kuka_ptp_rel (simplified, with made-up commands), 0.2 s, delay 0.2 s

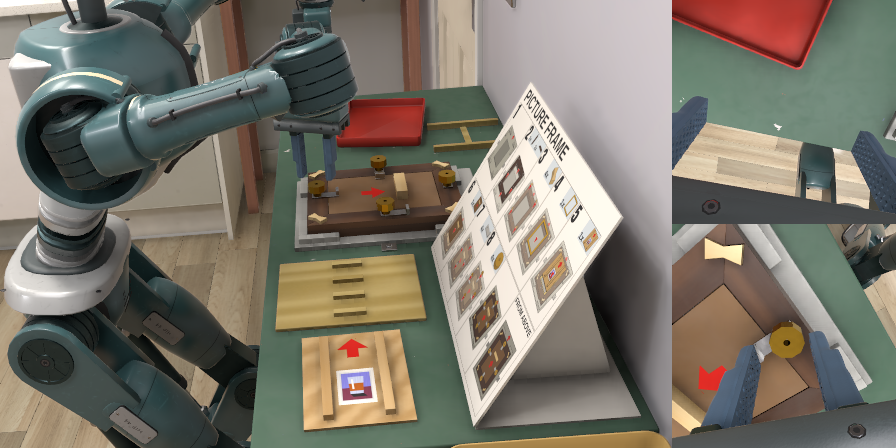R joints 106 12 -98 112 -77 81 30, 326 21 81, 0 -1 -100, -92 39 0, 39. L joints 112 75 -92 123 106 -103 50, 345 312 154, 0 0 -100, 0 -100 0, 110. Torso joints 329. Base. Camera 371 -1265 662, -1 88 -47, 100 -2 -8

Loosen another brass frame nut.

R: PTP_REL {A1 -1.15, A2 -0.29, A3 -1.21, A4 0.22, A5 -1.62, A6 -1.06, A7 0.48}
